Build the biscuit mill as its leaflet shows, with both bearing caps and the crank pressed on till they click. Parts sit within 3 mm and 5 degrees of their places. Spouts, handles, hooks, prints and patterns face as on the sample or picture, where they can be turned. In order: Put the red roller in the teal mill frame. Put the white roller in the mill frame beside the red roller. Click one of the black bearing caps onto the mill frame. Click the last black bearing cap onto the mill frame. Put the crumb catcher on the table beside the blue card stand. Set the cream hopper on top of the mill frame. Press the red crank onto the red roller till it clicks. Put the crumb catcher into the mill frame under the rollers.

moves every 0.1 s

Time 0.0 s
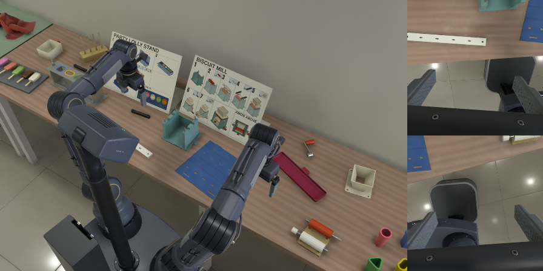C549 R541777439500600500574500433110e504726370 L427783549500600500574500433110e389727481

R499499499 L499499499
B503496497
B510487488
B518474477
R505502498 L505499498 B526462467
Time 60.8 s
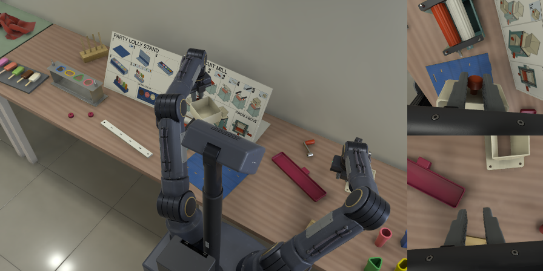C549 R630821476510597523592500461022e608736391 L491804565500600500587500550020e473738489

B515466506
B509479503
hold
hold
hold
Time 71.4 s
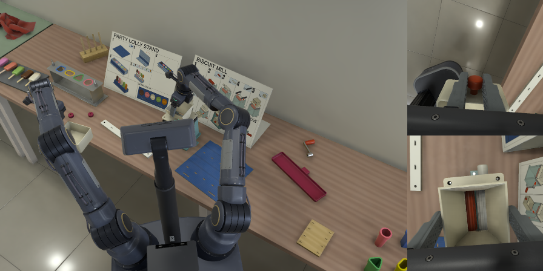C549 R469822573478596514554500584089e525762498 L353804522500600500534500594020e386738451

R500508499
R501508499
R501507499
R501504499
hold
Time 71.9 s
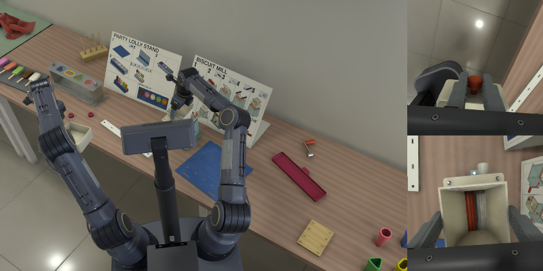C549 R469825573477596514554501584089e526763499 L353804522500600500534500594020e386738451

hold
hold
hold
R501500498500500501515
hold
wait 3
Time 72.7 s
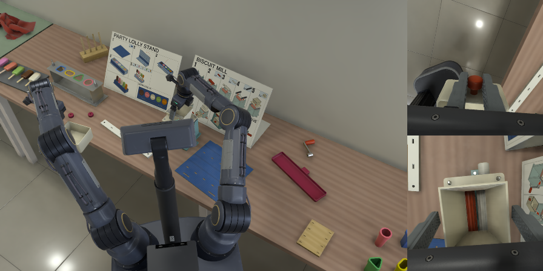C549 R469826573477596514554501584104e526763499 L353804522500600500534500594020e386738451

hold
R500492499
R501480499
R509473499501503500460
R524474497500509500460
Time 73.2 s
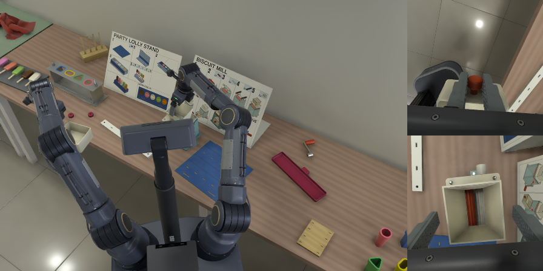C549 R471818572477596515557501582104e526761498 L353804522500600500534500594020e386738451

R540483496500514500460e524486488
R550492496500518500500e531486485
R556498496500519500500
R558499495500520500460
R556499495500520500463
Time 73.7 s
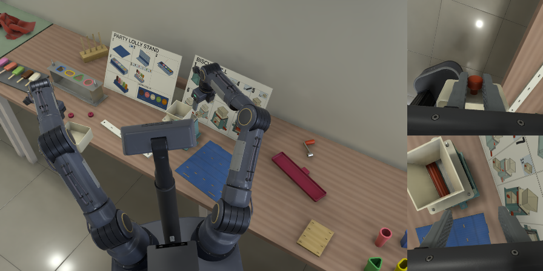C549 R498815571483596521580501560064e541753489 L353804522500600500534500594020e386738451

R557499495500521500500
R557500495499520500500
R558500494499520500500
R557500495500520500500
R557499494500521499500
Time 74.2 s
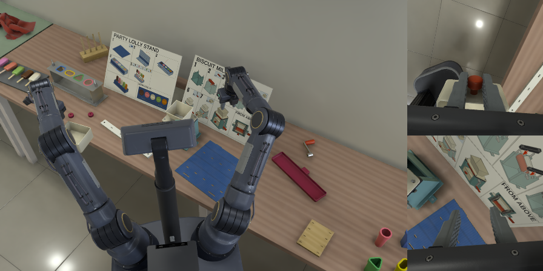C549 R527815568492596526596501527042e551747479 L353804522500600500534500594020e386738451

R557499494500520499500e515497488
R555499495500520500500
R557500495500520500500
R557499494500520500500
R556499494500520500500
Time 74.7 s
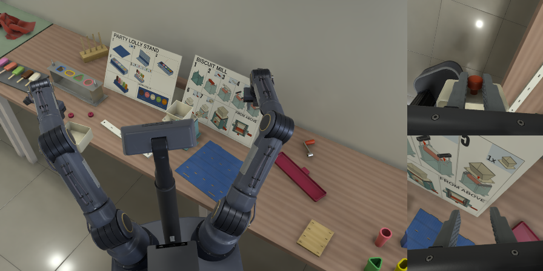C549 R556815565501596526600501491042e557745473 L353804522500600500534500594020e386738451

R557500494500521500500
R556500494500520500500
R557500494500520500500
R557499493500520499500
R557500493499520499500
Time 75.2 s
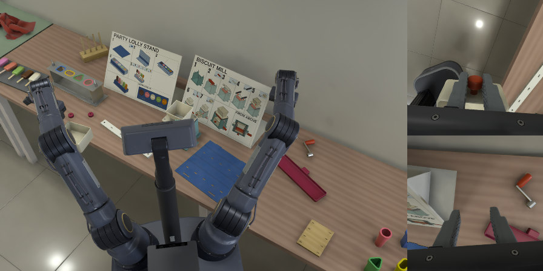C549 R585815563511596524590501456042e562748472 L353804522500600500534500594020e386738451

R555499494500520500500
R556500494500521500500
R552504493500520500500
R548510494500520500500
R540520494500520499500
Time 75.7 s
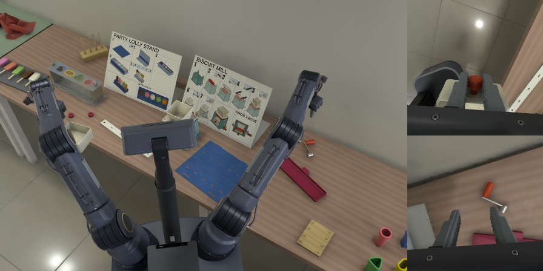C549 R612818560518597518569501427042e567757478 L353804522500600500534500594020e386738451

R532531495500520499500
R523542496500520499500e510526512
R513550497500519500500
R505554498500517500500
R501555498500516500500
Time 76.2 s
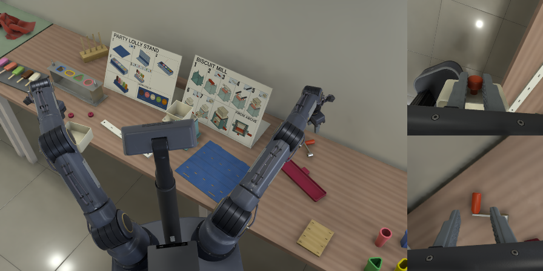C549 R621840559523597511543500410042e571770484 L353804522500600500534500594020e386738451

R500548499500513500500
R499537498500510500500
R499521499501506499500
R499509498
R500501499500501500500
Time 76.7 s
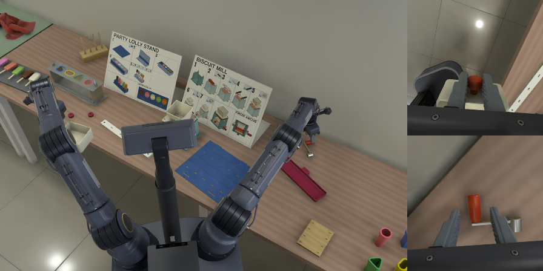C549 R621857558525597508528500404042e571776487 L353804522500600500534500594020e386738451

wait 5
R499498499
hold
hold
R499499499
hold
R500500499
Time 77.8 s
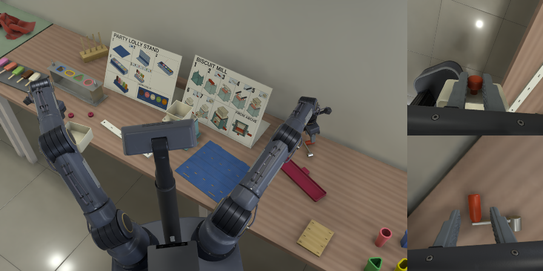C549 R621856558524597507528500404042e571777488 L353804522500600500534500594020e386738451

R502507500
R504514501500500499500
R505518501
R505516501
R504515500
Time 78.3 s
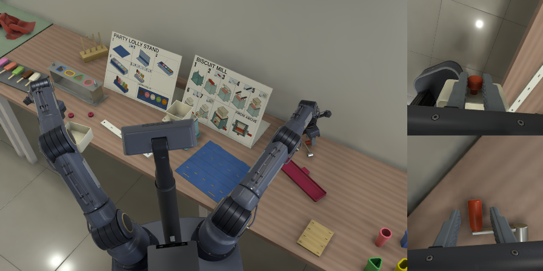C549 R622863559525597507528500404042e572783489 L353804523500600500534500594020e386738451

R503512500
R502507499
hold
hold
R499499499500500500460
hold
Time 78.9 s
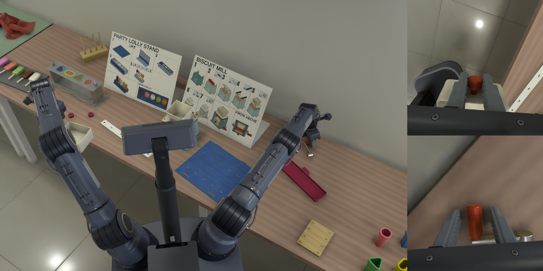C549 R624867559525597507528500404042e572786490 L353804522500600500534500594020e386738451

hold
hold
hold
hold
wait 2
R500487499
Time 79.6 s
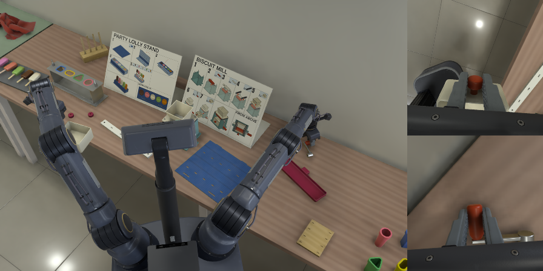C549 R623867559525597507528500404020e572786490 L353804522500600500534500594020e386738451

R500474499
R500458499501501500500
R498450498501502501500
R493446496501505501500
R485451493501507500500
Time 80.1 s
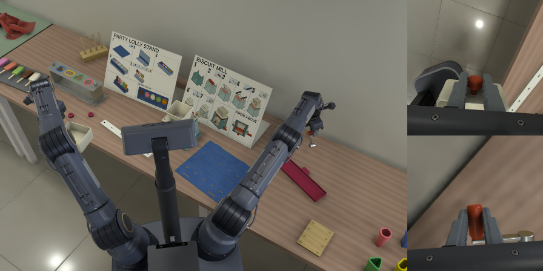C549 R623847559525597508525501403020e570775487 L353804522500600500534500594020e386738451

R471462486501509500500
R459477480502510500500
R450488477502511501500e483454477
R447495478502511501500e482463480
R446499483502511501500e480473488
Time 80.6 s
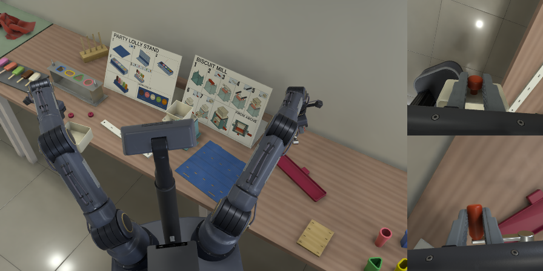C549 R602836551526596507507505400020e562752477 L353804522500600500534500594020e386738451

R444500489501511500500e478479493
R444499496501511500500
R443499502502512500500
R445499507502511500500
R446499511502510500500
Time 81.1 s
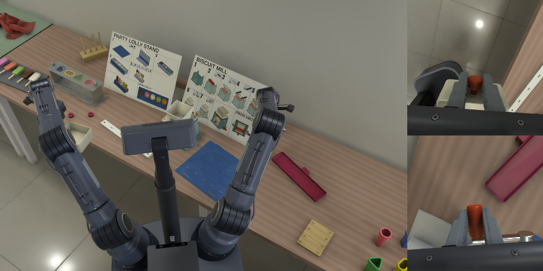C549 R573836550527596504487508401020e550745477 L353804522500600500534500594020e386738451

R446500513502510500500
R447499514502511500500
R445499514502511500500
R447499513502510500500
R446499512502510500500e474510516
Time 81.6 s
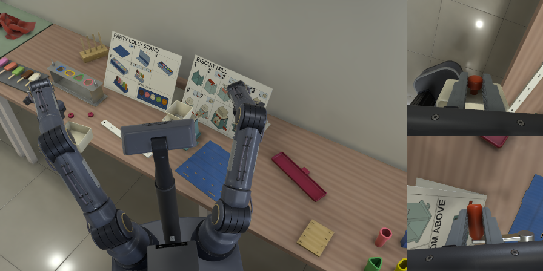C549 R545836557528596502469511406020e536747485 L353804522500600500534500594020e386738451

R446499511502510500500
R444499509502511500500
R444499506502511500500
R446501503502510499500
R452504501502509499500
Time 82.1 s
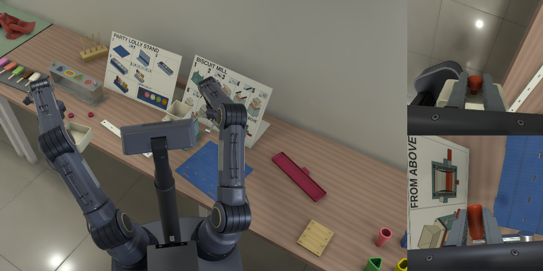C549 R517836562530596500452515414020e520752491 L353804522500600500534500594020e386738451

R467510500501506500500
R484514499
R496511499
hold
hold
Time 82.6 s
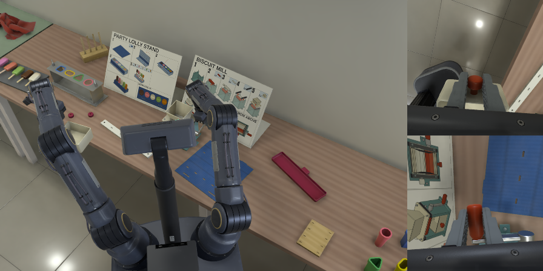C549 R507841562530595499447516416020e514755494 L353804522500600500534500594020e386738451

R501499499500501500500
hold
hold
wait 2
R502499499
hold
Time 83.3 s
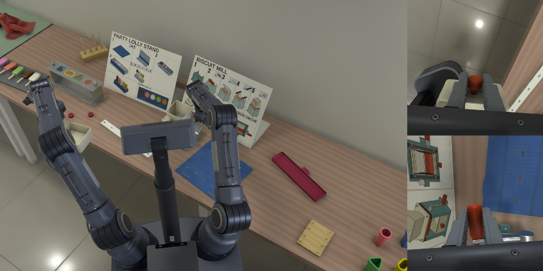C549 R507841562530595499447516417020e514755494 L353804522500600500534500594020e386738451

R502499499
hold
hold
R500500500
R499501501
R498501502499500499500
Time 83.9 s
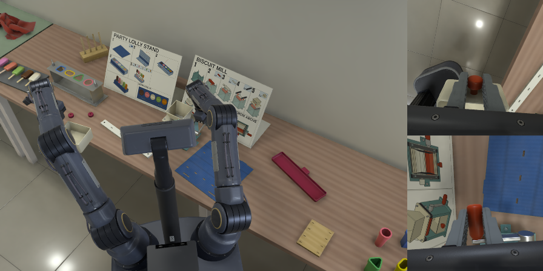C549 R507841563530595499447516417020e514756494 L353804522500600500534500594020e386738451

R497501503
R496500503
R496499503
R496499502
R496500502
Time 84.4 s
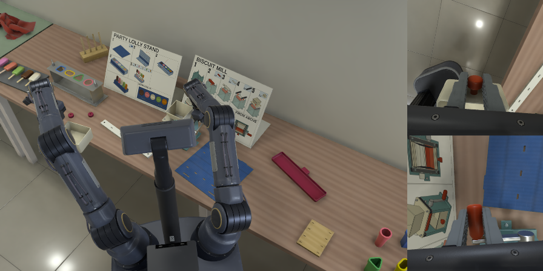C549 R505841565531595498447515417020e512759496 L353804522500600500534500594020e386738451

R496499502
R495499502
R495499502
R497499502
hold
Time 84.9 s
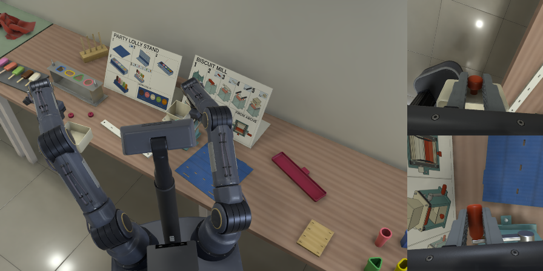C549 R503841566531595498447515417020e510761497 L353804522500600500534500594020e386738451

hold
hold
R498500499500501500500
R495500500500502500500
R493500500500503501500
R491499500500503501500
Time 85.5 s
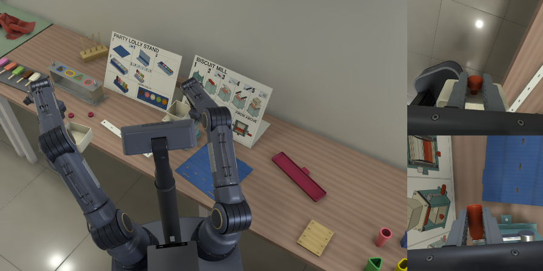C549 R503841566531595497445515418020e509762497 L353804522500600500534500594020e386738451

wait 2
R492499500501502502500
hold
R491499500
R489500500501503502500
R486500499
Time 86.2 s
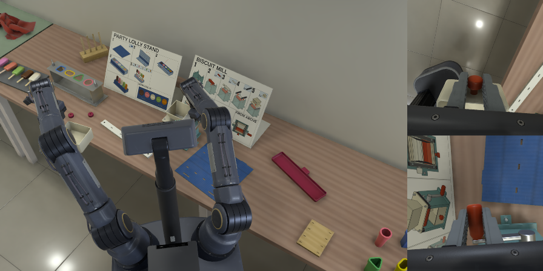C549 R502841566532595496445515418020e509763498 L353804522500600500534500594020e386738451

hold
hold
hold
R487499500501503502500
R487498500500503501500
R487498500499503500500
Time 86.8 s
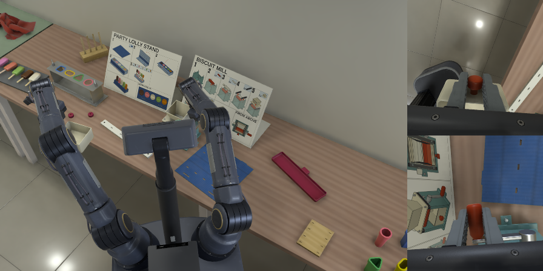C549 R502841566534594495444516419020e507764498 L353804522500600500534500594020e386738451

R487498499499503500500
R487498499
hold
hold
R487499499502502505500
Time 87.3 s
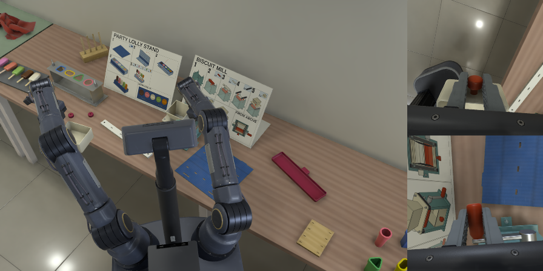C549 R502841566537593493444516418020e506766499 L353804522500600500534500594020e386738451

R487499499503502506500
R487499499503502507500
R487499499503502507500
R487500500503501507500
R487500500503501507500
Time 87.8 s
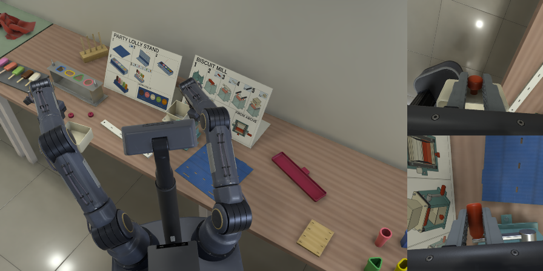C549 R502842566533594496444516419020e508763498 L353804522500600500534500594020e386738451

R487500499503501508500
hold
R487499499502502506500
hold
hold
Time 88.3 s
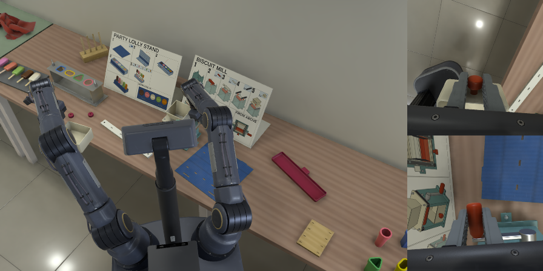C549 R502842566529596499444516419020e509761497 L353804522500600500534500594020e386738451

R491498500500500503500
R494497500499499502500
R498496500498499500500
R500496500499498499500e502504503
R501497500
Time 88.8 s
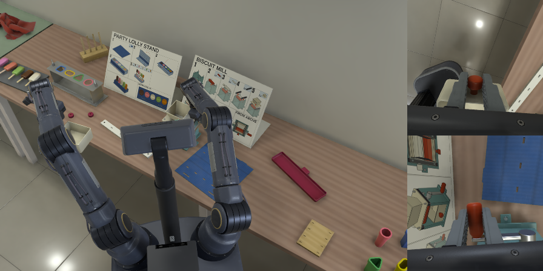C549 R502842567531595498447515417020e510762497 L353804522500600500534500594020e386738451

hold
hold
hold
L511502499500497500500
L524507499500493500500
L538511499500489500500
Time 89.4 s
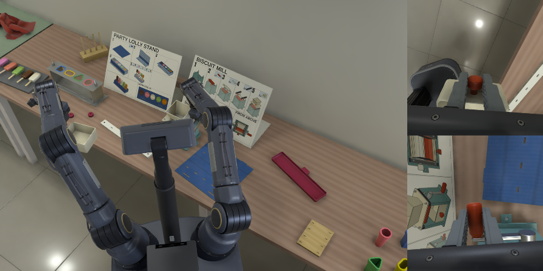C549 R502841567531595498447515417020e510762497 L359806522500600500528500596020e387737450

L546514499500487500500
L551515499500486500500
L553516499500485499500
L553516499500484499500
L554517499500484499500
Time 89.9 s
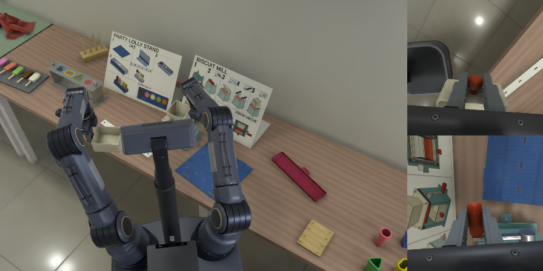C549 R502841567531595498447515417020e510762497 L382814522500600500504500600020e395732448

L553517499500485499500
L552517499500485499500
R500498498499500500500 L553516500500484500500
L552516500500484500500
L552516499500484499500
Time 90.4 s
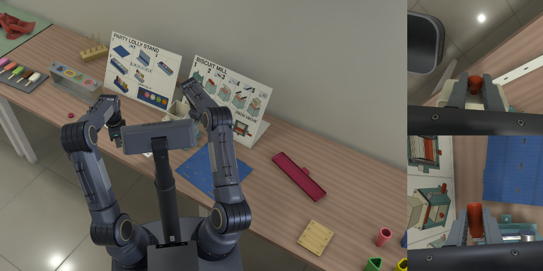C549 R502841567531595497447515417020e510762498 L412824523499600500474500597020e404731451

L552517499500484499500
L553518499500485499500
L551520499500485500500
L546526499501485500500
R500499499500500501500 L541533499501485499500
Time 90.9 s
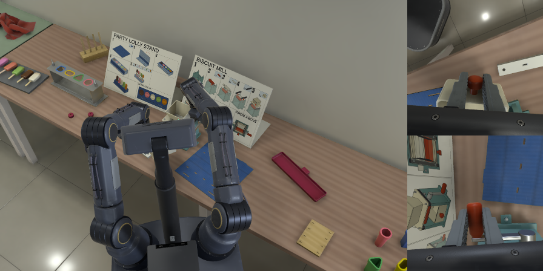C549 R502841566531595497447515417020e510762498 L437836522499600500449500586020e418733458

L527540499500487499500
L513542500500490500500
L504538500501493500500e508516520
L501527499501496499500
L499513498
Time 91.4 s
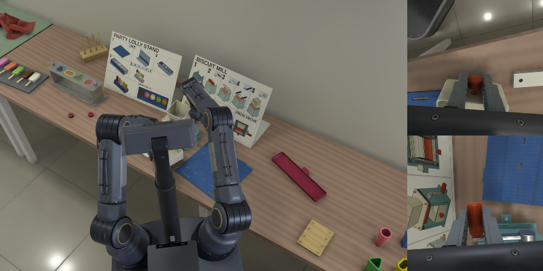C549 R502842567531595497447515417020e510762498 L443854523500600500437500578020e426741468

hold
hold
hold
L500502500
L499506500501499499500
L499509499501498499500
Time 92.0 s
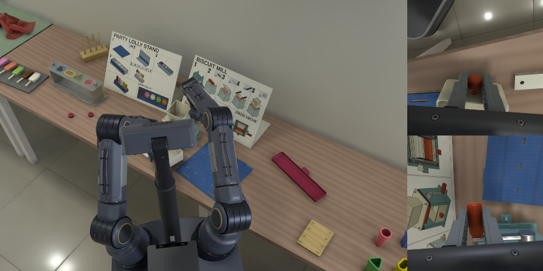C549 R502841567531595497447515417020e510762498 L443856523501600500437500577020e426742469

L499509499
L499508499500499499500
L499508499
L500508499
L501507499
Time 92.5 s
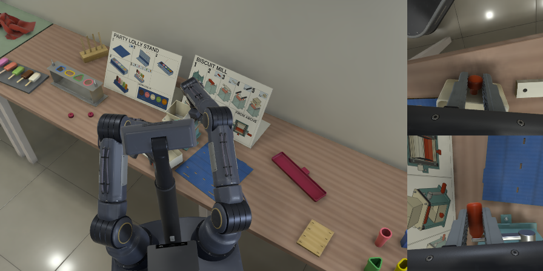C549 R502841567531595497447515417020e510762497 L442860523502600500435501576020e426744472

L500504499
hold
hold
L500500499500500499500
L500501499500500499518
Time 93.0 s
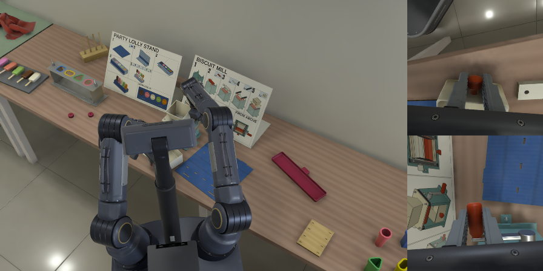C549 R502841567531595497447515417020e510762498 L442862523502600501435501576020e426744472

hold
hold
hold
hold
hold
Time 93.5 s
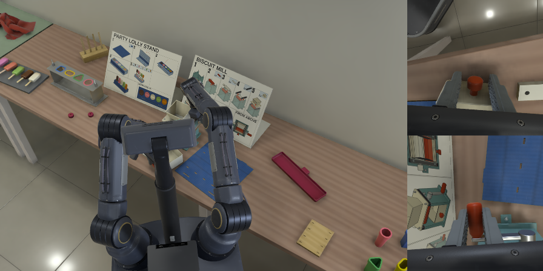C549 R502842567531595497447515417020e510762498 L442863523502600501435501576038e426745472

L500497499
L499487499
L499475498500500500462
L498462495501500499500
L498458489503499497500
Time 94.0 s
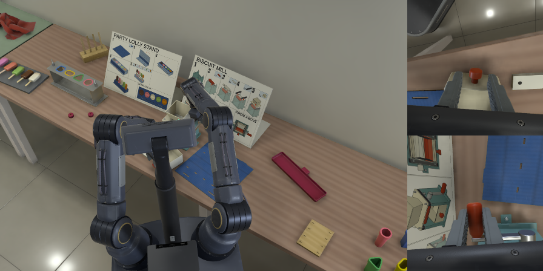C549 R502842567531595497447515417020e510762498 L442854522503600501435501576035e424740467

L495467476506498492500
L495481464509497487500
L503489461511496485500
L516489468511496485500
L529489485512497485500
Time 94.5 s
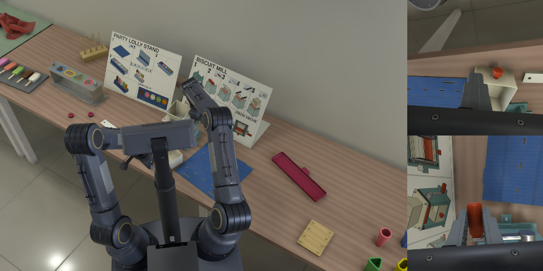C549 R502841566531595497447515417020e510762498 L445842506525595519432504573000e409729448

L535490504512497485500
L537492520512496486500
L536493531512496486500
L534494537513497486500
L534495541514497485500
